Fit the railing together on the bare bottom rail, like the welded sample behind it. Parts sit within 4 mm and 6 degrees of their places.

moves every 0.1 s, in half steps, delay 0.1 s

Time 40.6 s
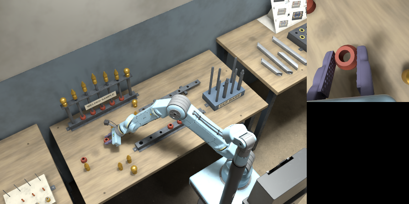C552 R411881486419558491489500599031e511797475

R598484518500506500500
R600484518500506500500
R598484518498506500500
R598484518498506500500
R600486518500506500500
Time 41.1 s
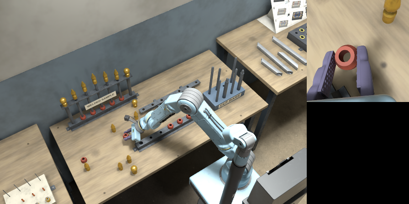C552 R439877490419558495495500600031e524782471

R598490516500506500500
R600492518
R598494518500504500500
R600496518500506500500
R600498516
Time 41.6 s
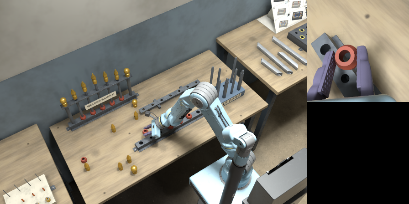C552 R467874494419558499499500600031e538772471

R596500516498504502500
R592500516
R572500512500502500500
R552500510
R526500506
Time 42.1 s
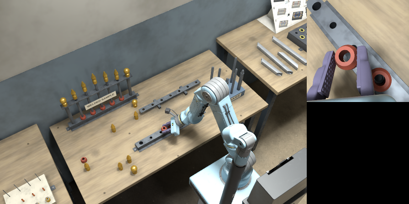C552 R492874497418557502502500600031e550768474

R508500504
hold
R500500500
hold
R486502500
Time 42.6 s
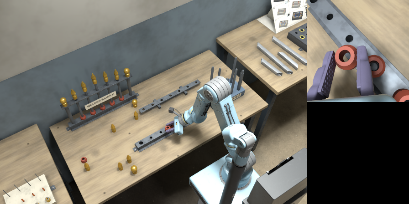C552 R495874498418558502503500600031e551767474

R468506500
R458514500
R462520500
R472520500e478516516
R486518500
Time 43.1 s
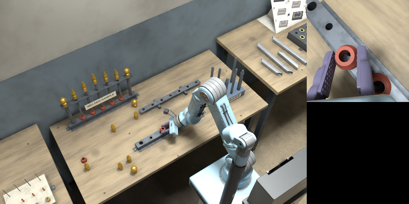C552 R487877498418558502503500600031e546770475

R494516502
R498514500500500500512
hold
hold
hold
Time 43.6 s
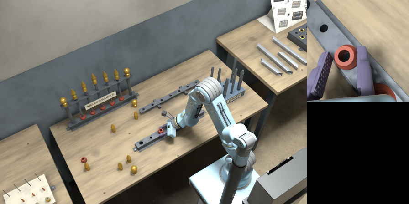C552 R485881498418558502503500600042e543773478

hold
R502492502
R506480506
R506470506
R504466502
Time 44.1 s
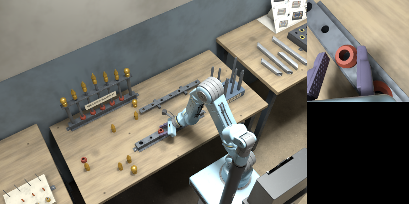C552 R486878499418558502503500600043e544772477

R486474496500498500500
R462486488500496500504
R436498480500492500500
R416500474500490500500
R406502472500488500500
